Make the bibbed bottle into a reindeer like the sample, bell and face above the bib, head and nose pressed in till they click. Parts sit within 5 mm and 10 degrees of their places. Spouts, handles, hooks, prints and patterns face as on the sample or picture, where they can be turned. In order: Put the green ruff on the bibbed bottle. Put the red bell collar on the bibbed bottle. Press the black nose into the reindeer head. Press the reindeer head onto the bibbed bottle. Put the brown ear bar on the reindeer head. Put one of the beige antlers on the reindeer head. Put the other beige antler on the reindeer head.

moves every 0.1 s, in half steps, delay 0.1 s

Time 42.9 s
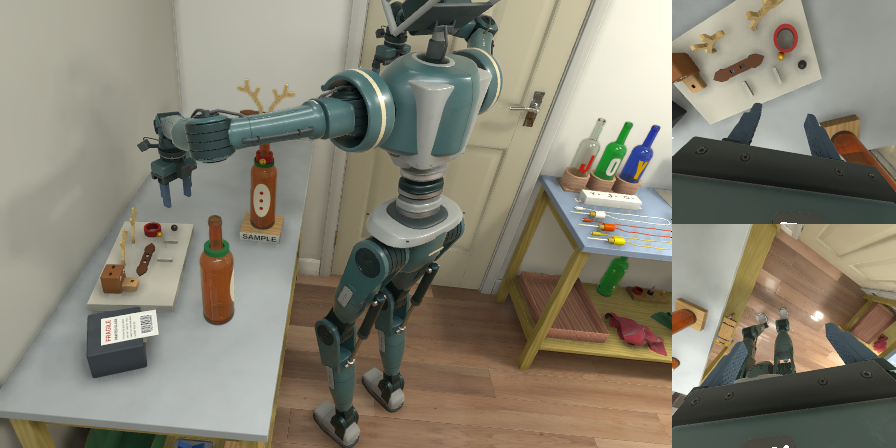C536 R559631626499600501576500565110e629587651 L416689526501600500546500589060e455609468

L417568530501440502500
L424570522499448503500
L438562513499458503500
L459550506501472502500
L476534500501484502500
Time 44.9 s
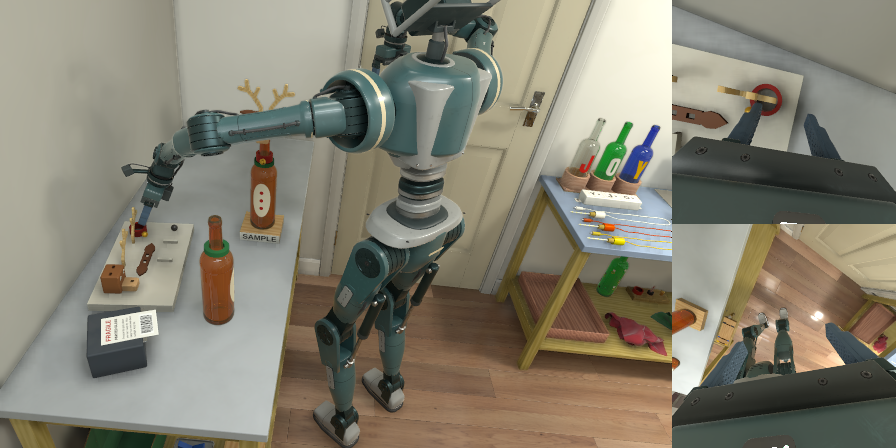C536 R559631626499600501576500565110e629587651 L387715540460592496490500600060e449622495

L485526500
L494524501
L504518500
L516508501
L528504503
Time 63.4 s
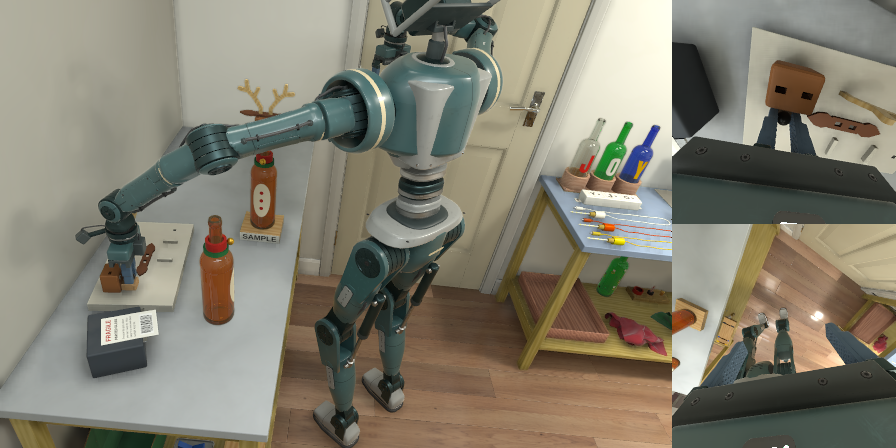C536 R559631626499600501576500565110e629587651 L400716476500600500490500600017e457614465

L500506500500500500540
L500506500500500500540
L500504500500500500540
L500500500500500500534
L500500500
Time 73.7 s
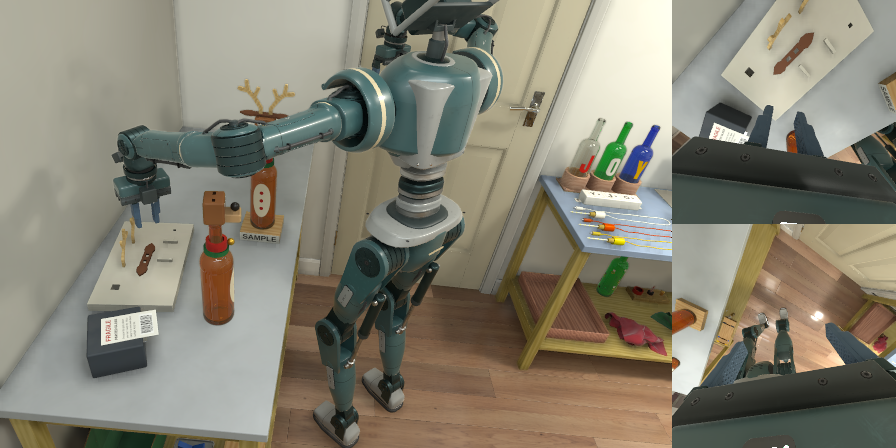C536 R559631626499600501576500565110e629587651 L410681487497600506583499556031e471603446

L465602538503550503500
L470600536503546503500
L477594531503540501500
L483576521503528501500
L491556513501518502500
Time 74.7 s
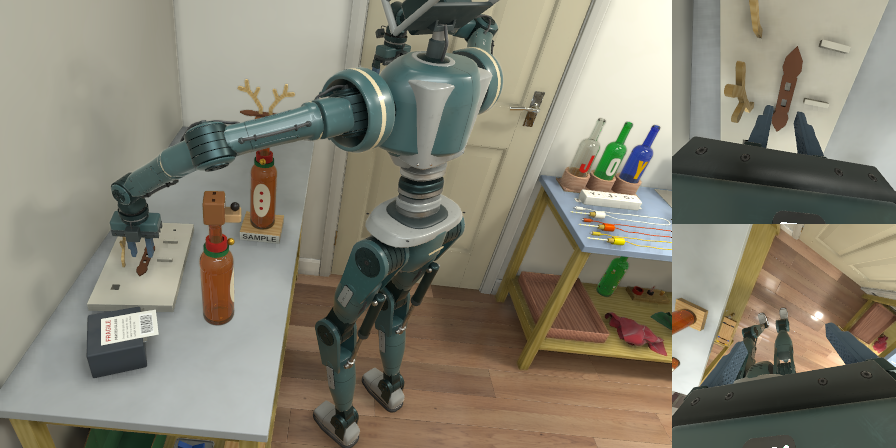C536 R559631626499600501576500565110e629587651 L400714498499599511600500507031e455615468

L497536503
L499542503
L498534501
L500520500
hold
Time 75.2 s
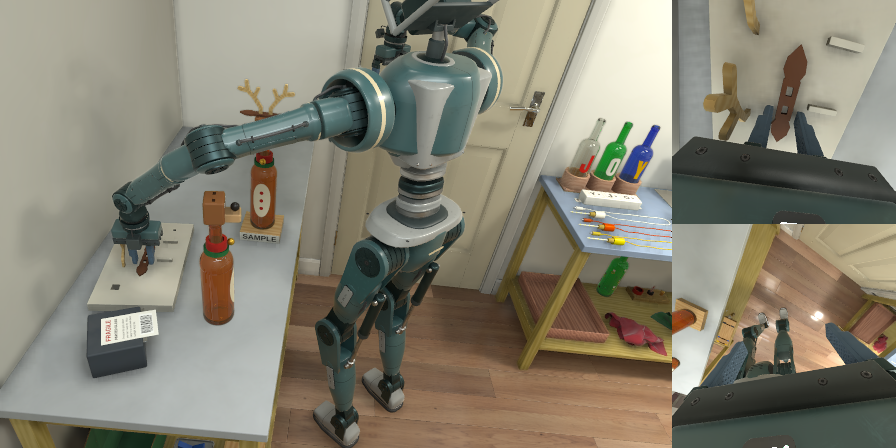C536 R559631626499600501576500565110e629587651 L400722498499599510600500507031e454619473

hold
L500500500500500500469
hold
hold
hold
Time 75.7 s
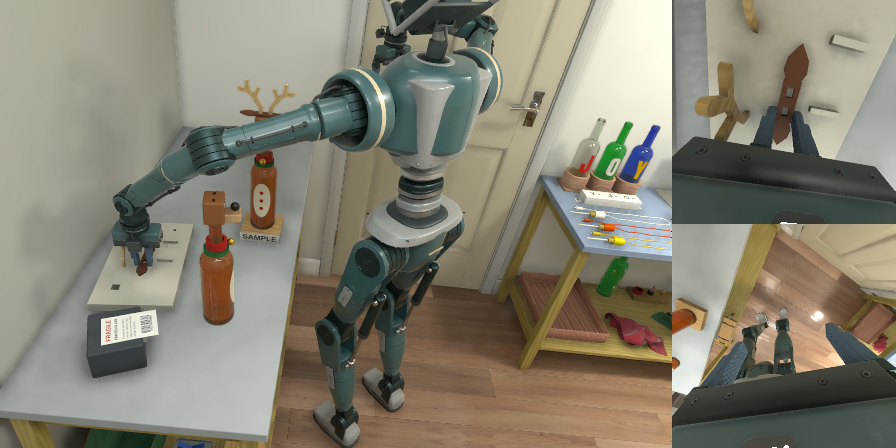C536 R559631626499600501576500565110e629587651 L400723498499599511600500507022e454620473

L500496500
L500478500
L502456499
L505426496
L508406490
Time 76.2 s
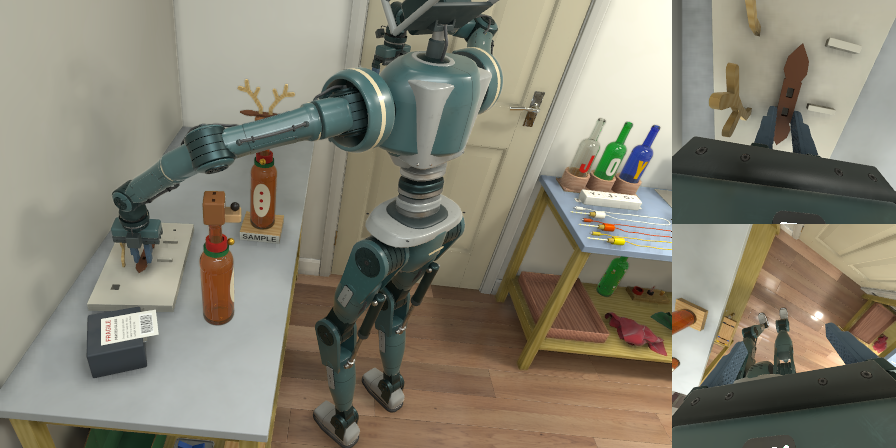C536 R559631626499600501576500565110e629587651 L400717498499599510600500507021e455615468

L511396482500498500500
L518396476
L522398470499498498500
L528400465499498498500e548476438
L533402461e555482437
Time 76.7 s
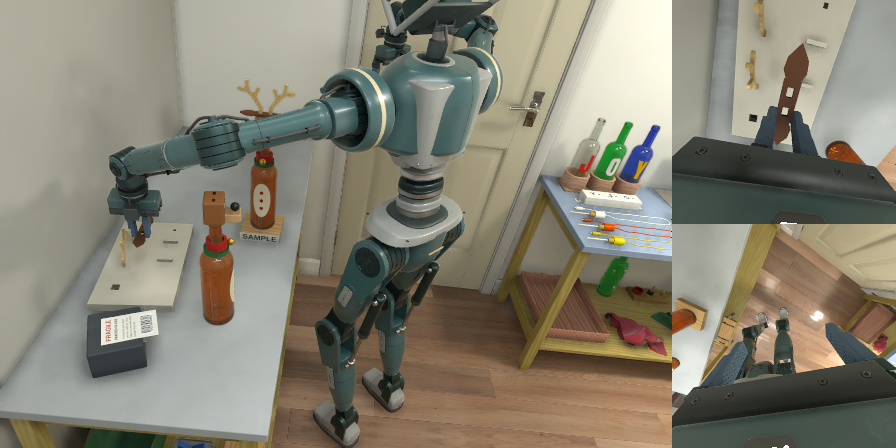C536 R559631626499600501576500565110e629587651 L404693493499599510600501508021e463606455

L535406457502496499500e558488440
L538408454e560488448
L544414451e560492453
L547418450499498498500
L548420447
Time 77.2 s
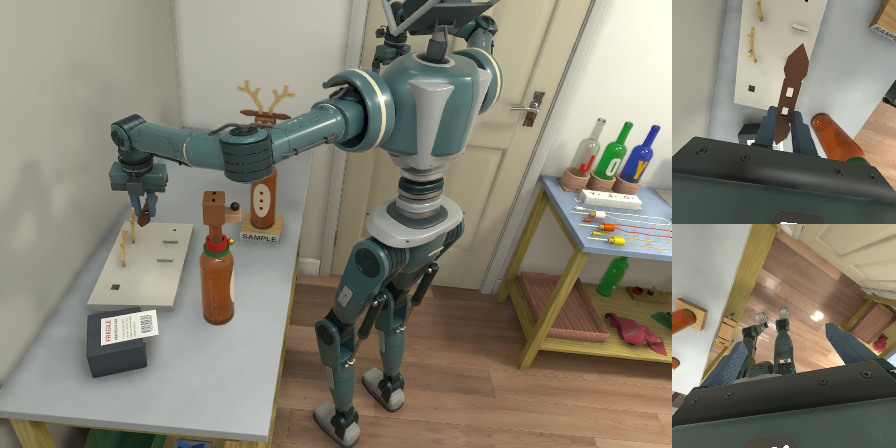C536 R559631626499600501576500565110e629587651 L415666480498599511599500511021e482602437

L554422444499498498500
L557426443500498500500
L562430443500496500500e568498471
L565434446
L572440445
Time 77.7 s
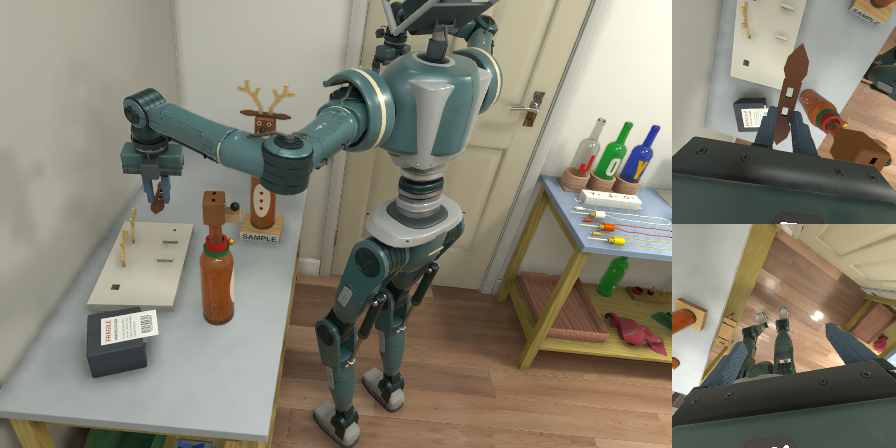C536 R559631626499600501576500565110e629587651 L430646466498599510599501514021e500600429

L579448446499498498500
L585462456e585500485
L589476468e584508490
L575492485502498499500
L553504500
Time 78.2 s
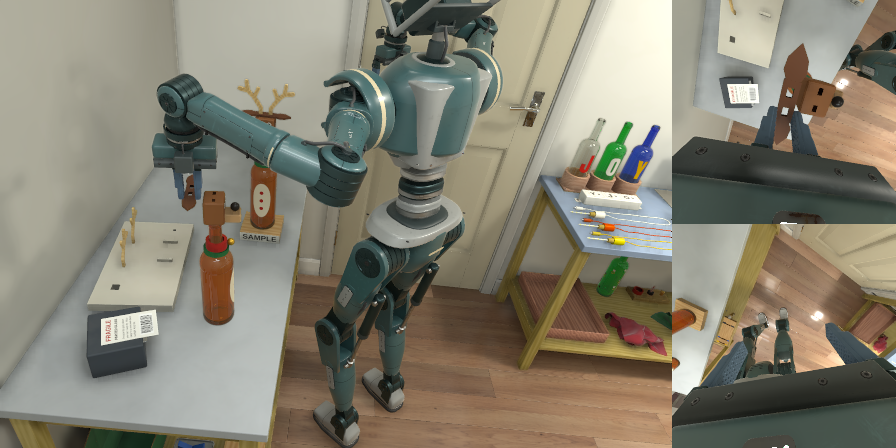C536 R559631626499600501576500565110e629587651 L452636455498600510599501515021e522601425

L527508505
hold
hold
hold
L503502512497500499500
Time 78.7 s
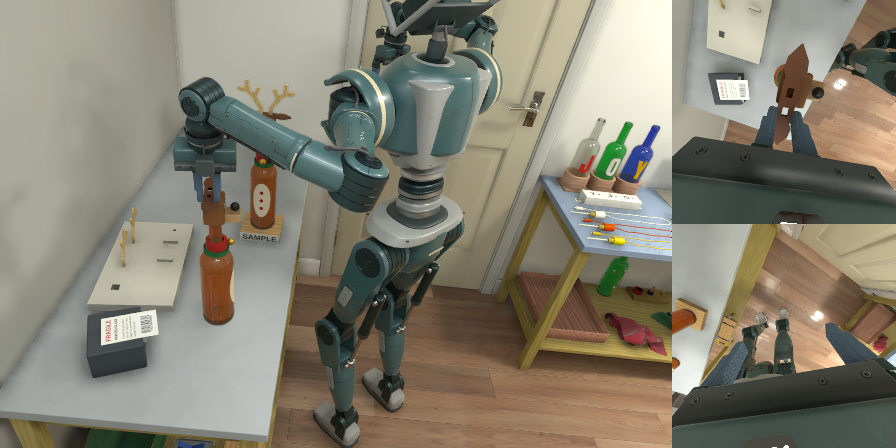C536 R559631626499600501576500565110e629587651 L457637455498599510599500516021e525601425

L506502523
L506504523497498499500
L504506514
L501510506
L499510503
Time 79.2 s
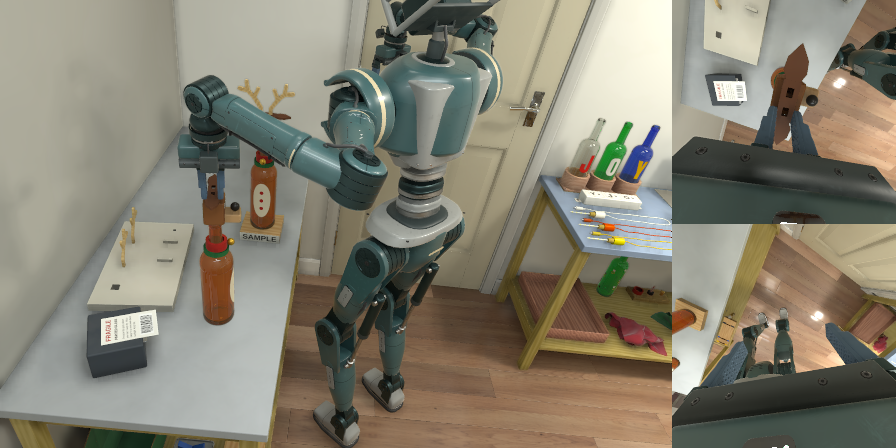C536 R559631626499600501576500565110e629587651 L458638459499600509599500516021e524600425

L501510502
L501510502
hold
hold
hold
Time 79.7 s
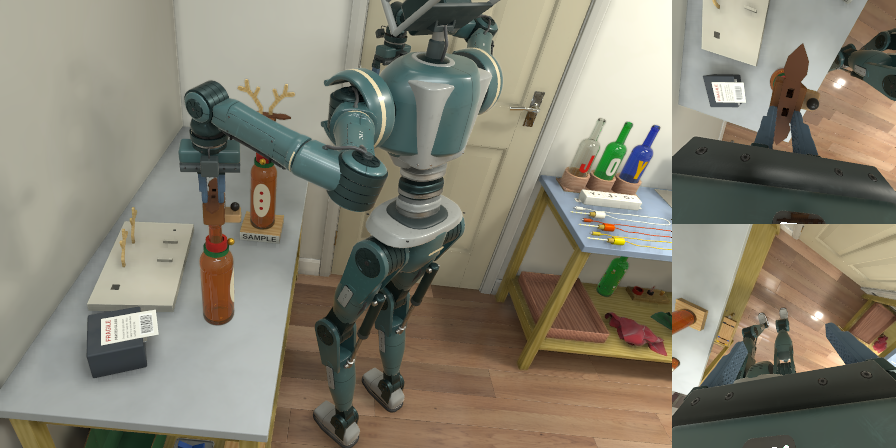C536 R559631626499600501576500565110e629587651 L458640460499600509599500516021e525601425

L500500500498500501510
hold
L502500499500500500500
hold
L496490500
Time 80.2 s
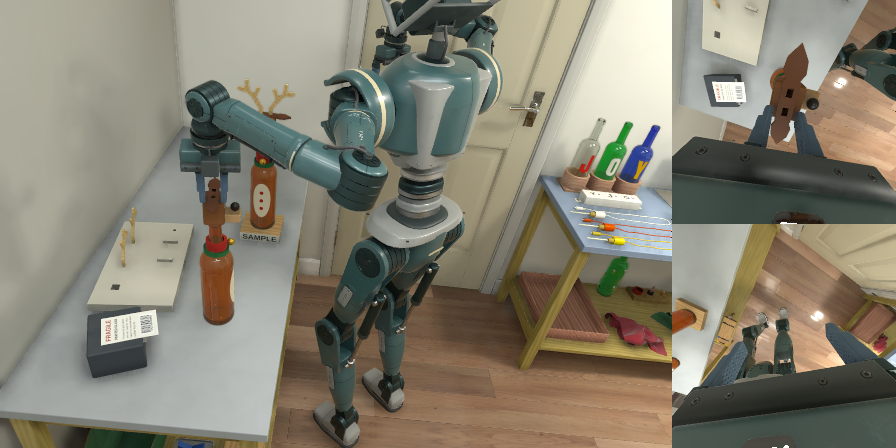C536 R559631626499600501576500565110e629587651 L458640460499600508599500516031e525601425

L487472501500498500500
L463468506500484500500
L432480514500460500500e430484506
L407502523497438499489e410484511
L397522530497424499500e405482518
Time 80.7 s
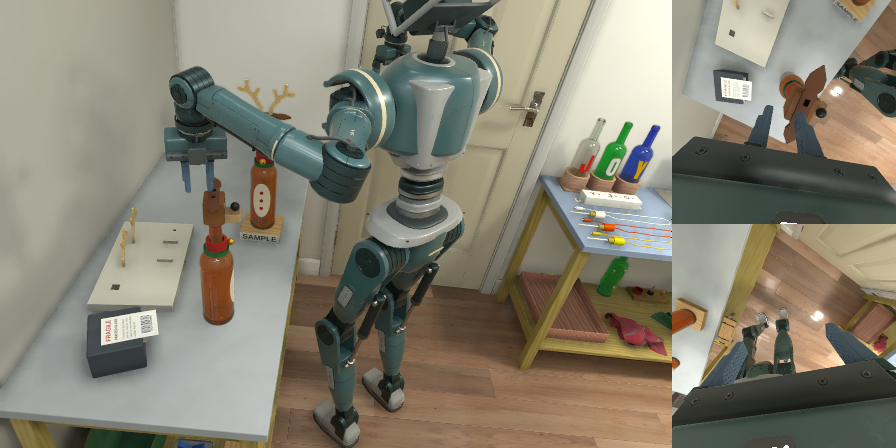C536 R559631626499600501576500565110e629587651 L445636462497600507591500541029e512597426

L402536532498418501500e411490521
L409544533498414501500
L419550535498412501500
L427554534497410499500
L432554534498412501500e430508535
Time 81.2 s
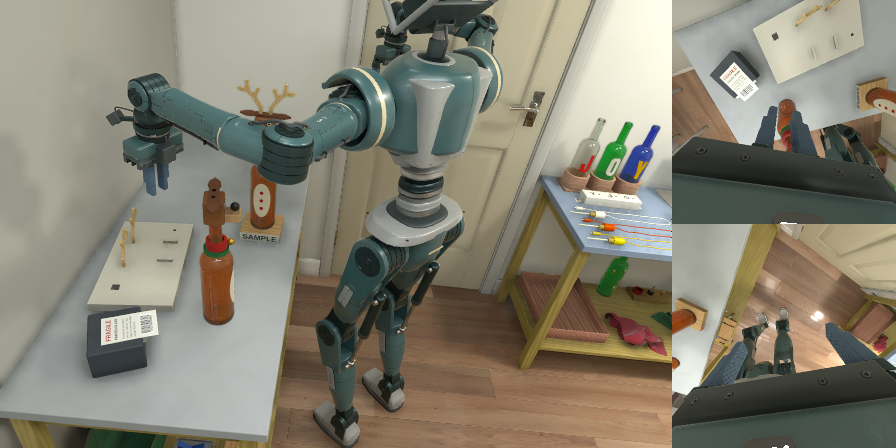C536 R559631626499600501576500565110e629587651 L422646471495600503538500593020e490595433

L436556534498412501500e436518534
L442558536500412500500
L444558537500412500500
L448564535498412501500
L451564536500412500500
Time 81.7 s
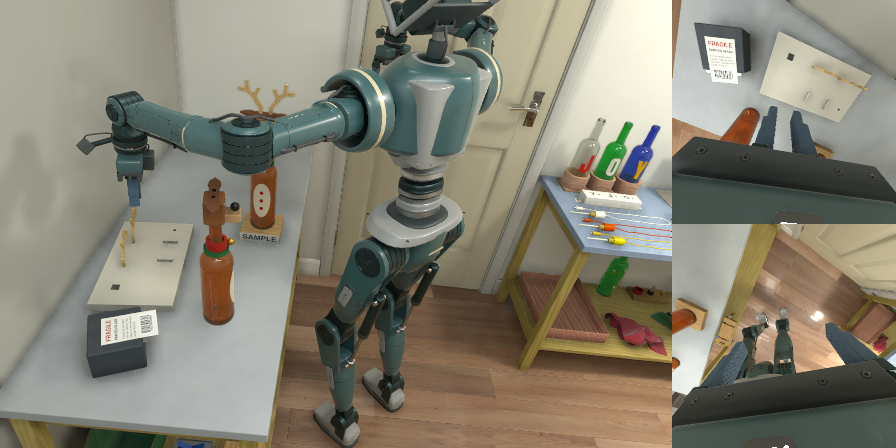C536 R559631626499600501576500565110e629587651 L408660479495600498469500595020e477598441

L451566536500412500500
L451570538500412500500
L453576542500414500500
L454582543500414500500
L458586542501418502500
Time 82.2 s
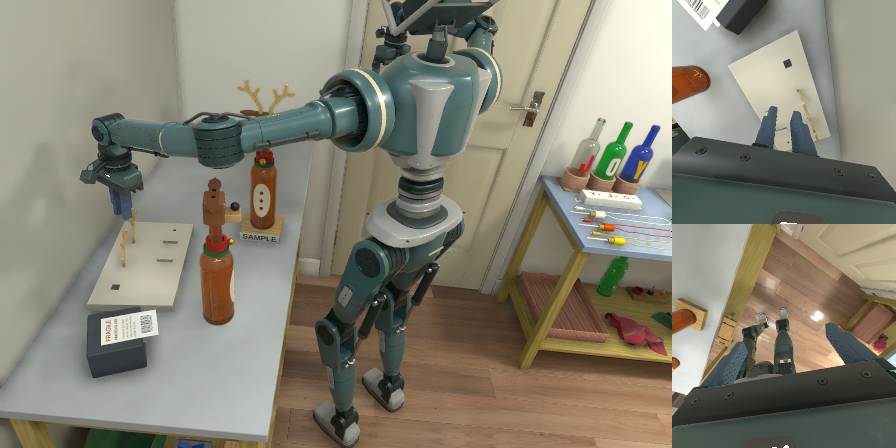C536 R559631626499600501576500565110e629587651 L396678489499600496411501545020e462605456

L462586537501426502500
L471576529501440502500
L482560519501458502500
L491538509501476502500
L497516503
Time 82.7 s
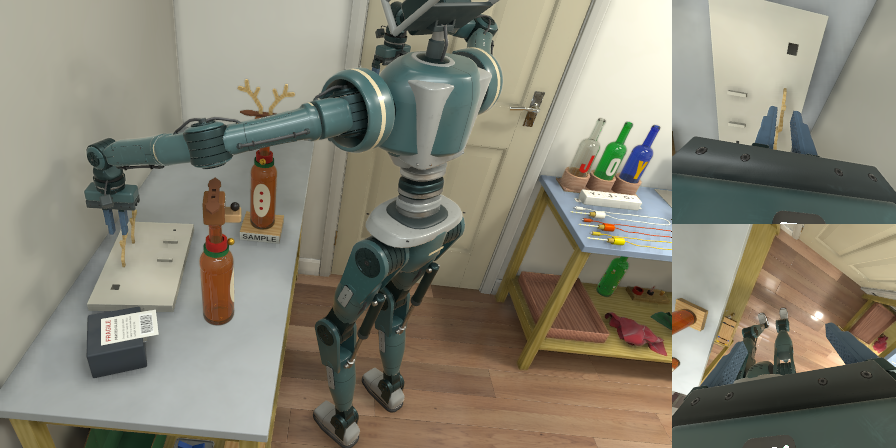C536 R559631626499600501576500565110e629587651 L388698497500600497400500493020e453616473

hold
hold
hold
Le495490504
hold
Le495484504
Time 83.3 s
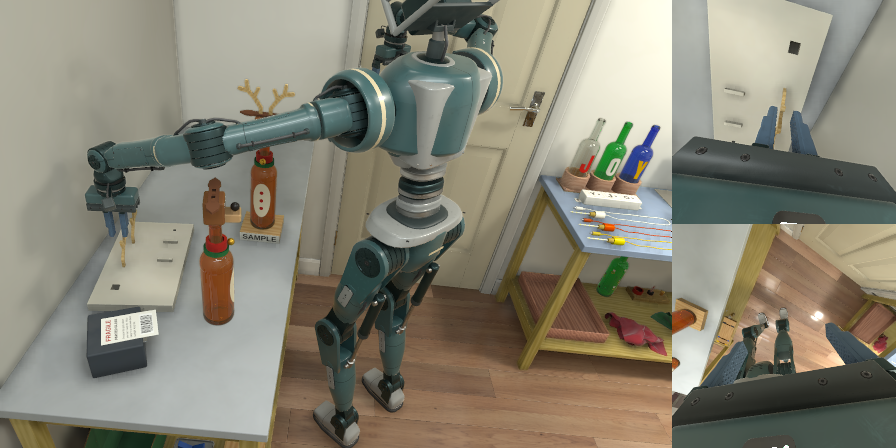C536 R559631626499600501576500565110e629587651 L388699497500600497400500491020e453617474

L500500500e493482508
L497498499e493482510
Le492482512
L500498500498500501500
L499498498e493482510
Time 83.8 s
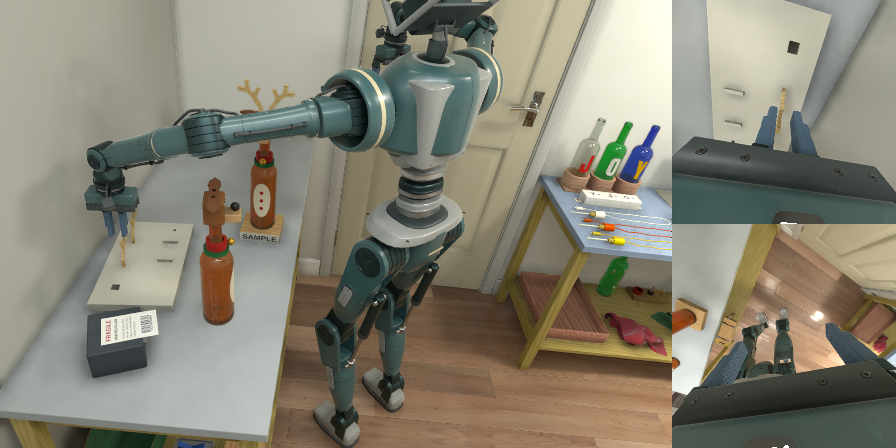C536 R559631626499600501576500565110e629587651 L388699497500600497400500491020e451612477

Le493486510
Le494484511
L500500500e496484511
L500498500e493482514
hold
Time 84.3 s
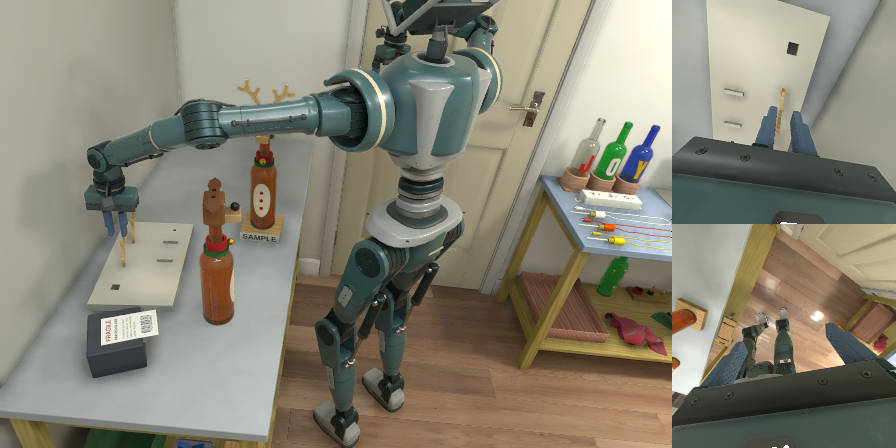C536 R559631626499600501576500565110e629587651 L388699497500600497400500491020e450608479

hold
hold
hold
L502516499502498499500
L505534497
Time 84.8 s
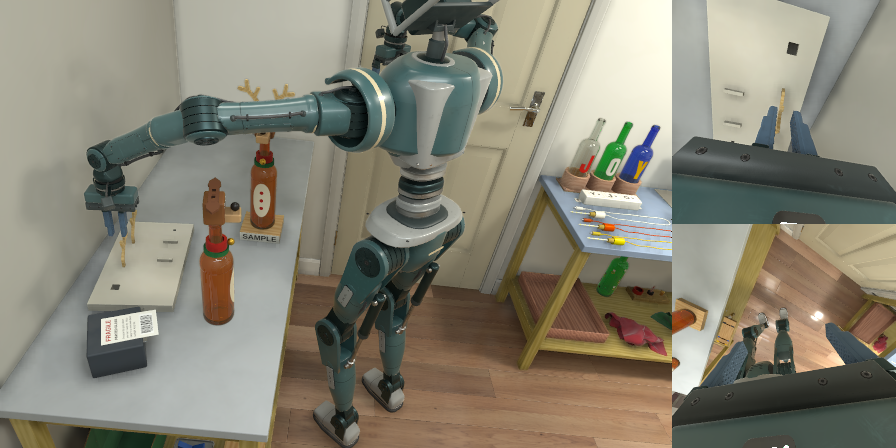C536 R559631626499600501576500565110e629587651 L388699497500600497400500491020e450607480

L504554498502498499500e501540511
L503564501e501552517
L502570499e503558525
L503566501
L502552499
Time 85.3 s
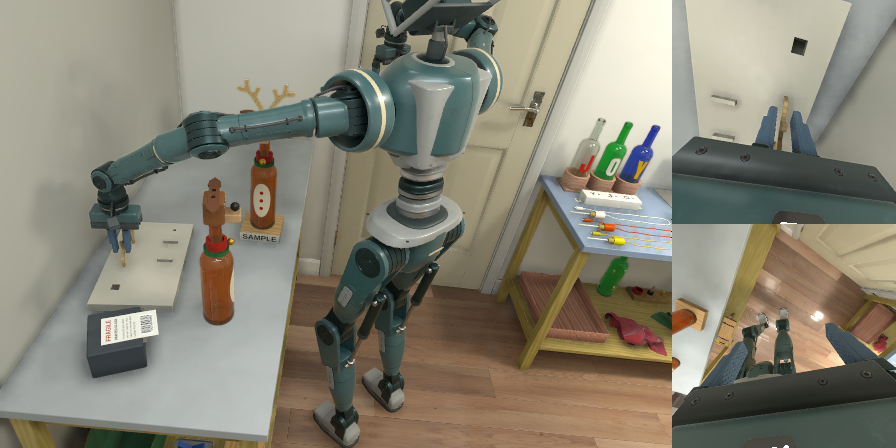C536 R559631626499600501576500565110e629587651 L388714497501600498401501490020e450617484

L500534500501500502480
L498516501
hold
hold
hold
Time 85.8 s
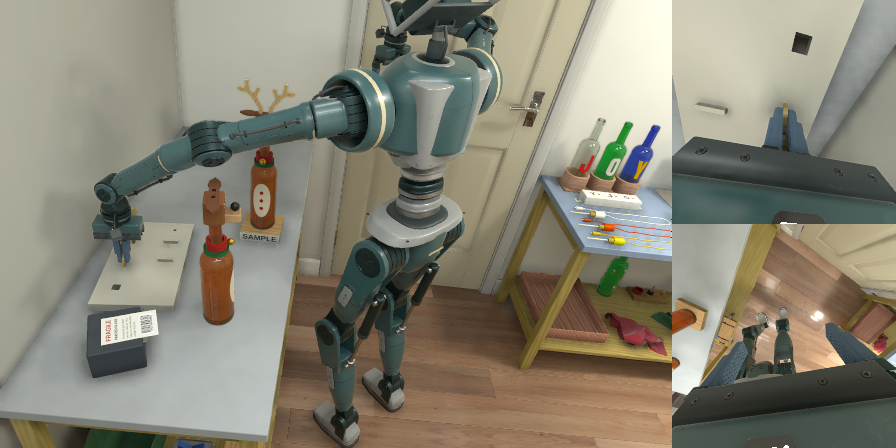C536 R559631626499600501576500565110e629587651 L388720497500600498401500489006e450624488

hold
L502496499
L500476500
L501450497
L503422483
L509404467
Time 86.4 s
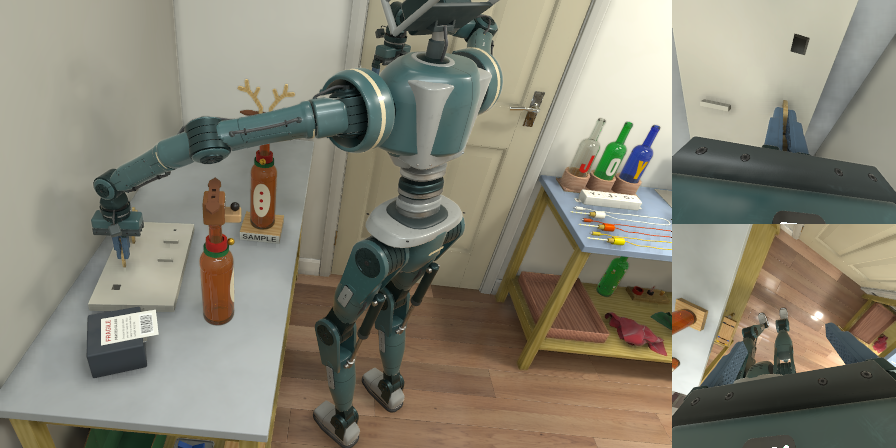C536 R559631626499600501576500565110e629587651 L388715497500600498401500489006e450619485

L517400450
L523404441
L527408435
L528410432499504498500
L530412431499526498500
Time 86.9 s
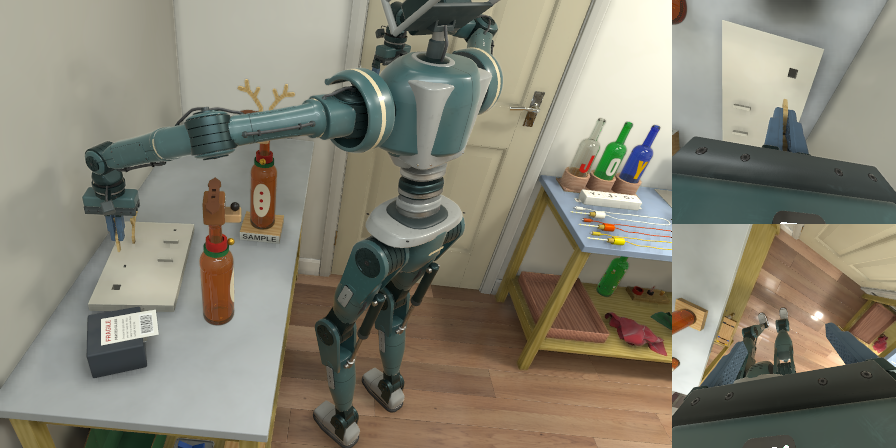C536 R559631626499600501576500565110e629587651 L394688482500600498401500490006e461606458

L533414432499552498500
L535418433499572498500
L536420435499582498500
L538424439501586497500e549514458
L537428441501588497500e549518464
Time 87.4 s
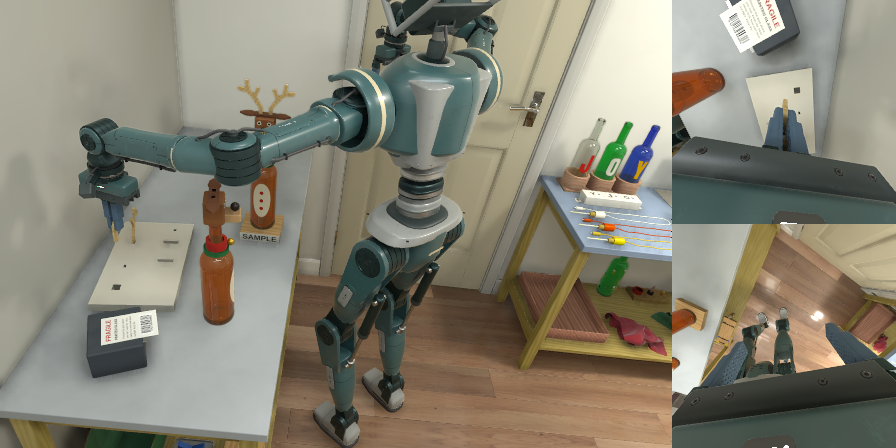C536 R559631626499600501576500565110e629587651 L403667465499600498409500543006e476608442

L538432445501588497500
L541434450499588498500
L543438454499588498500
L544440458501588497500e537484476
L548442460501588497500e543462474
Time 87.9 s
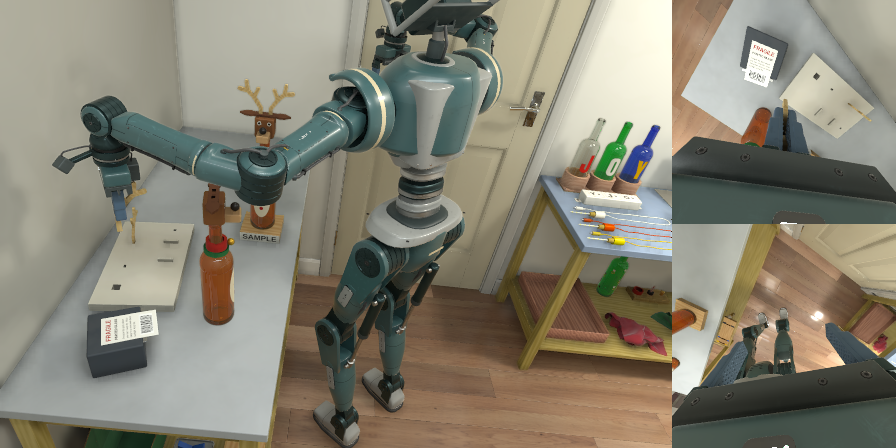C536 R559631626499600501576500565110e629587651 L413651453499600499459500591006e485610436

Re500498500 L552442465501590497500e552444474
L559442471501590497500e562428476
L564446477501588497500e566426481
L572448489502588499500e570430485
L578452502502588499500e573458486
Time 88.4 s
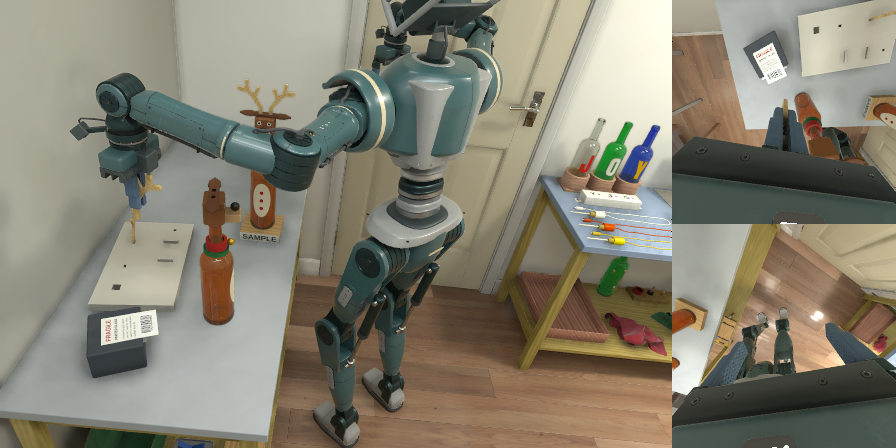C536 R559631626499600501576500565110e629587651 L427636444500600500536500593006e499595430

L584460521502588499500e571484487
L588472539501586497500e567506487
L586486553499580498500e555516490
L577496561501570497500e542522491
L556502555502550499500
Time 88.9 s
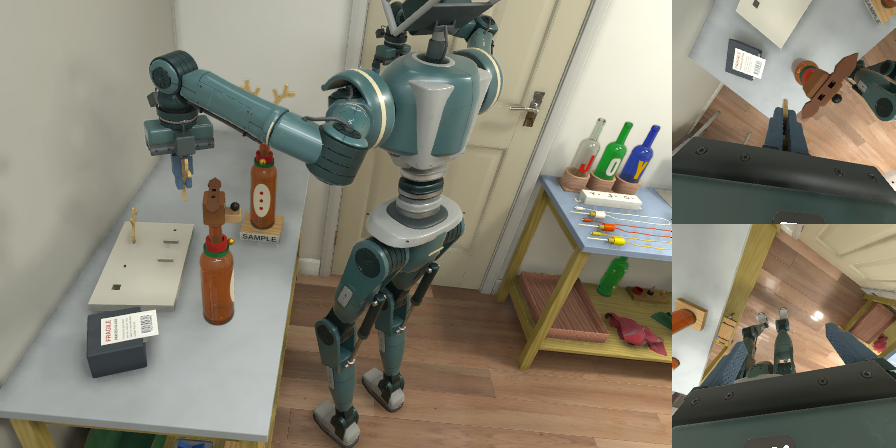C536 R559631626499600501576500565110e629587651 L451627452499600499593501536006e518592426

L537504542502532499500
L517506523502516499500
hold
hold
L500500500
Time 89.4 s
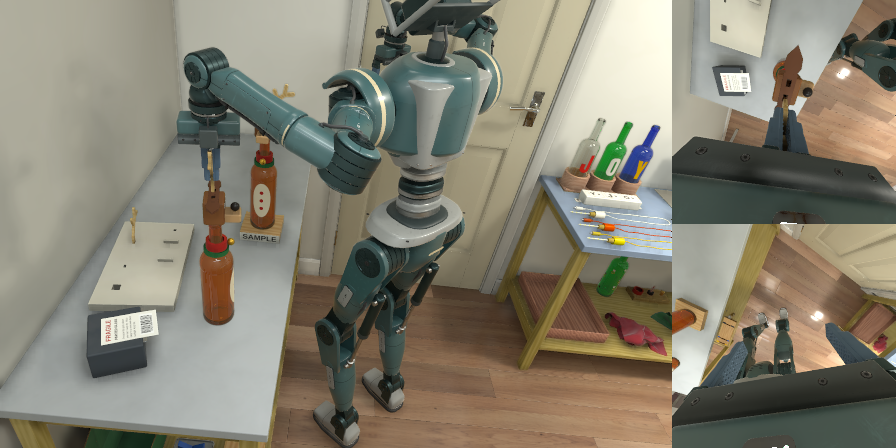C536 R559631626499600501576500565110e629587651 L458627459500600500599500516006e520593426

L500502500
L500510500
L500518500498502501500
L500520500
L500518500
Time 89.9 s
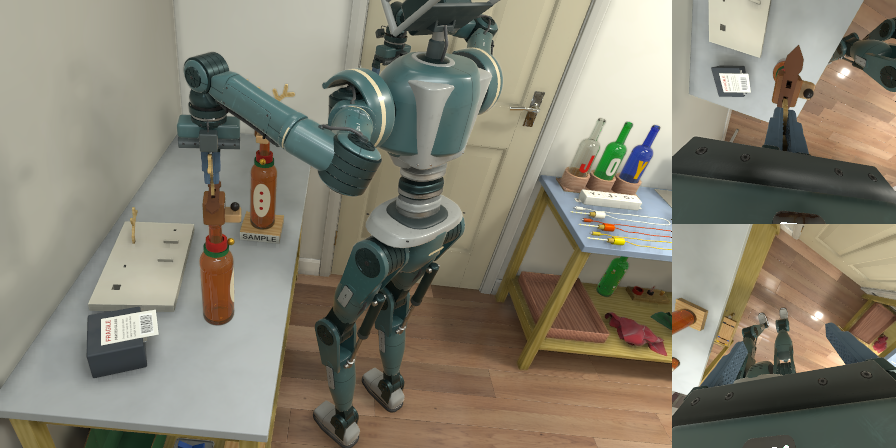C536 R559631626499600501576500565110e629587651 L458630459500600499599500515006e521594426

L500516500
L502516499
L501520497
L499526498
L499536498
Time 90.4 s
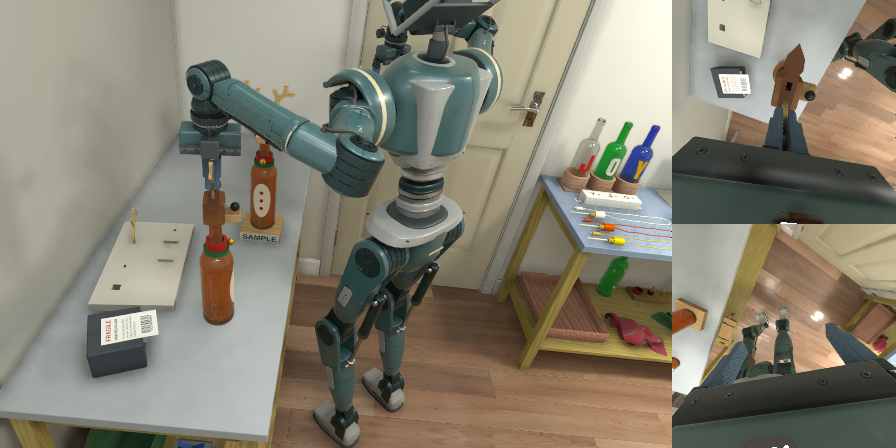C536 R560631627499600500576500565110e629587651 L458633459498600500599502516006e522595426

L499544498
L499546498
hold
hold
hold
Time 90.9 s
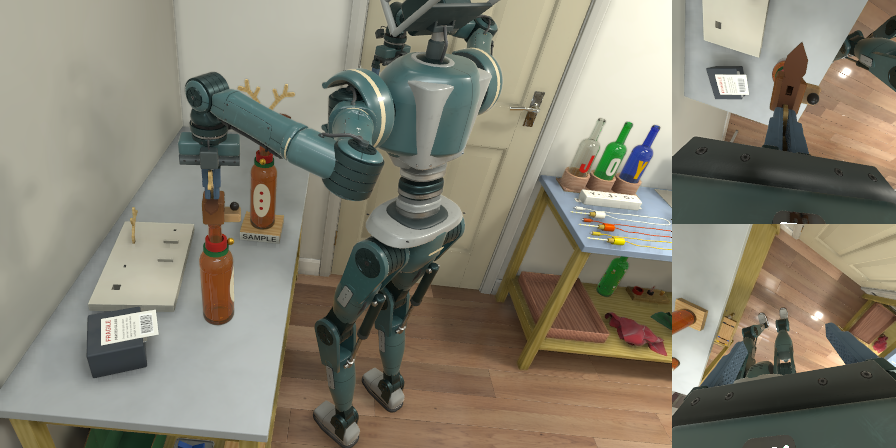C536 R559631626499600501576500565110e629587651 L457638459500600499599500515006e523596426

L501504502
hold
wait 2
L500502500
L498500501501500497514
hold
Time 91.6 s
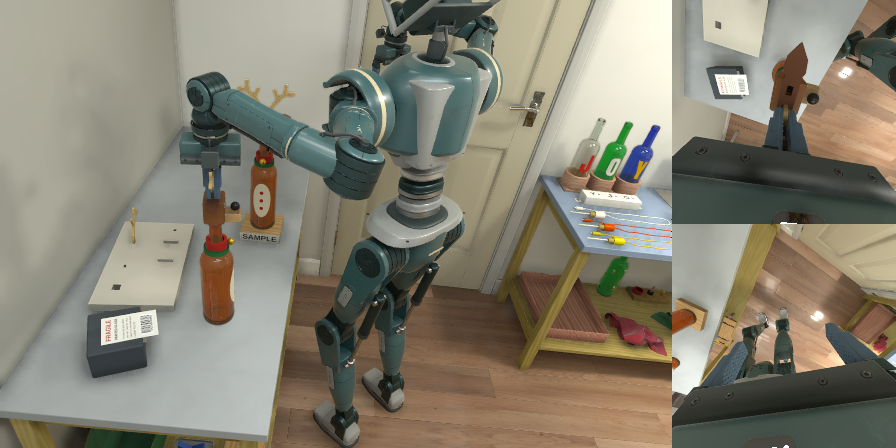C536 R560631626499600501576500565110e629587651 L458638459500600499599501515006e523596426

L500500500500500500500
hold
L500496500
L500484500e496504500
L500468500
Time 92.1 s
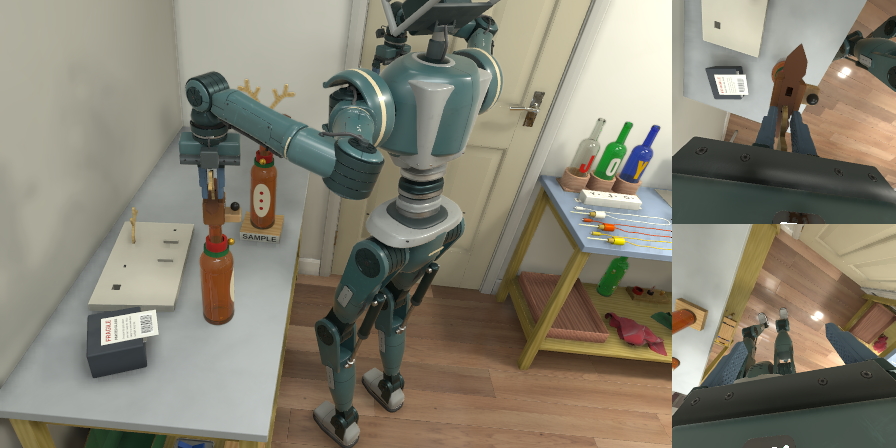C536 R560631626499600501576500565110e629587651 L458638459500600499599500515020e522596426

L498448501
L498434501
L500428500
L500430500
L500444500
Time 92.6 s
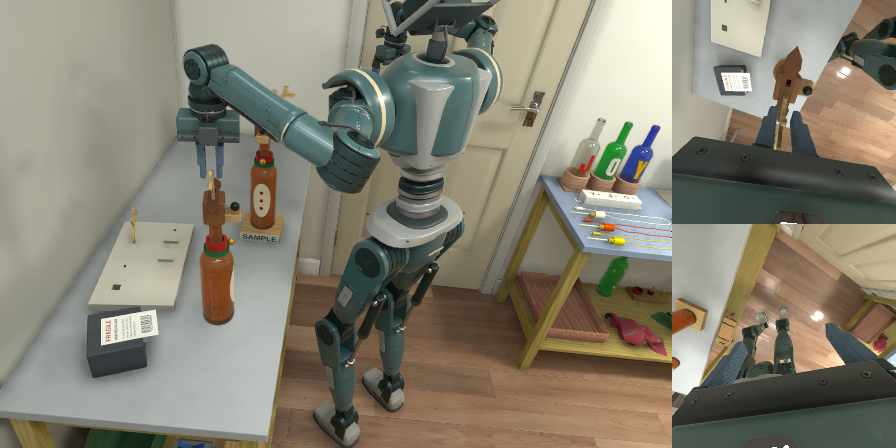C536 R559631626499600501576500565110e629587651 L458622459500600499599500515020e519591426

L500460500e494476505
L500480500e500480504
hold
hold
hold
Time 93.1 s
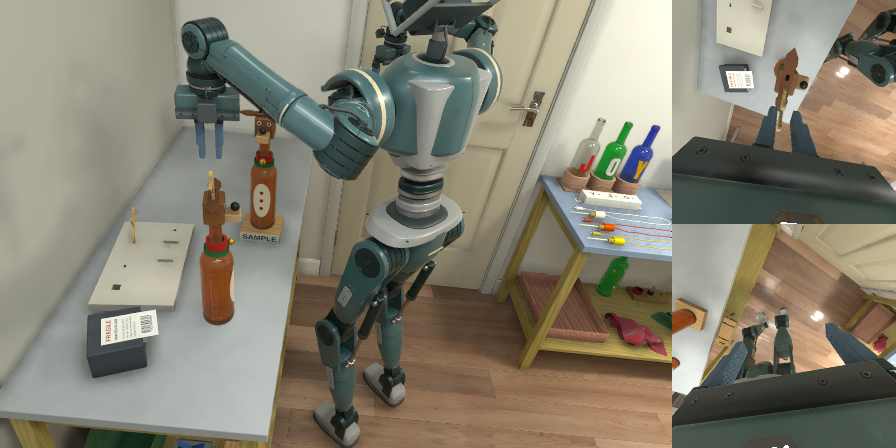C536 R559631626499600501576500565110e629587651 L458615459500600499599500515020e518587427

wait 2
B506495499
B515487496
B525478493
B529474491
L500498504 B529474492
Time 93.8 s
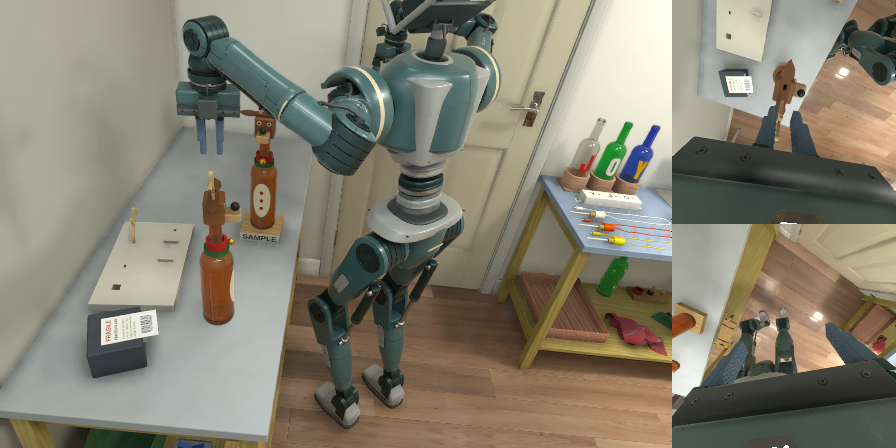C536 R560631633499600501576500565110e631587658 L457615467500600500599500514020e517588435

B523480494
B513489497
hold
hold
hold
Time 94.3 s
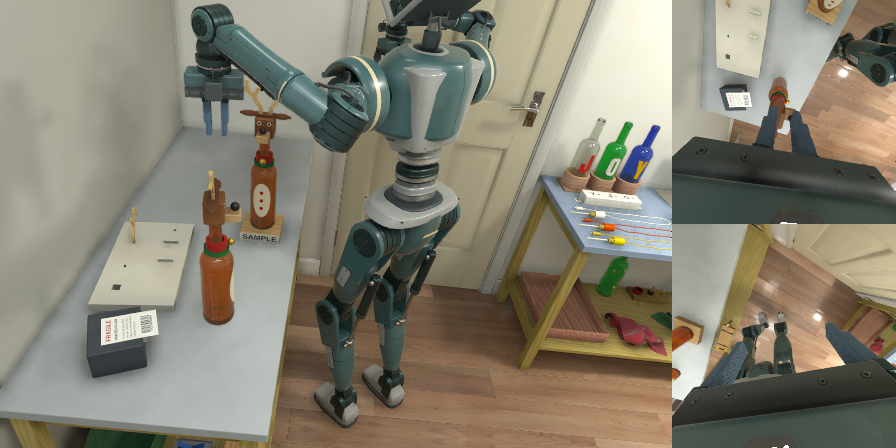C536 R562631647499600500578500563110e633587670 L456615483500600499599500512020e516587449

hold
hold
hold
hold
L483502510
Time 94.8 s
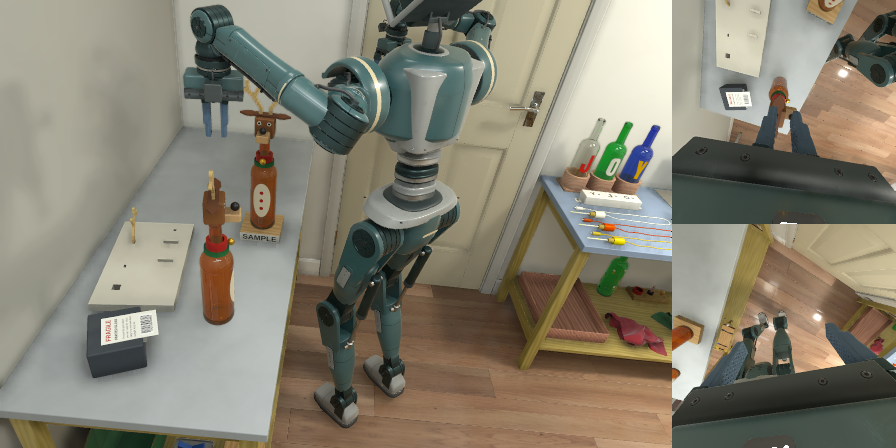C536 R562631646499600501578500563110e633587669 L456615482500600499599500513020e516587448

L462506522e467474511
L439528535e450468516
L426550541
L420566546
L418570547
